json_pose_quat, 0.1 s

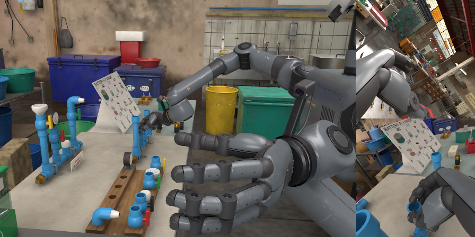R 668 -403 71, 78 8 -62, 10 -99 1, 17, tips 13 29 123, 25 59 123, 6 66 124, -14 43 56. L 496 503 344, 100 0 7, 0 -100 1, 96, tips 17 13 122, 29 -106 123, 6 -107 125, -18 -107 121. Base. Camera 501 805 479, 1 -96 -29, -100 -2 2
{"right": {"position": [0.668, -0.403, 0.071], "rotation": [0.019, -0.898, -0.048, -0.437], "gripper": 0.017, "thumb": [0.013, 0.029, 0.123], "index": [0.025, 0.059, 0.123], "middle": [0.006, 0.066, 0.124], "ring": [-0.014, 0.043, 0.056]}, "left": {"position": [0.496, 0.503, 0.344], "rotation": [0.003, 0.682, 0.004, 0.732], "gripper": 0.096, "thumb": [0.017, 0.013, 0.122], "index": [0.029, -0.106, 0.123], "middle": [0.006, -0.107, 0.125], "ring": [-0.018, -0.107, 0.121]}, "base": [0.000, 0.000, 0.000]}

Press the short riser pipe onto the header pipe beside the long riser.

{"right": {"position": [0.668, -0.404, 0.073], "rotation": [0.021, -0.898, -0.048, -0.438], "gripper": 0.020, "thumb": [0.014, 0.028, 0.123], "index": [0.026, 0.066, 0.125], "middle": [0.006, 0.067, 0.124]}, "left": {"position": [0.495, 0.503, 0.344]}}
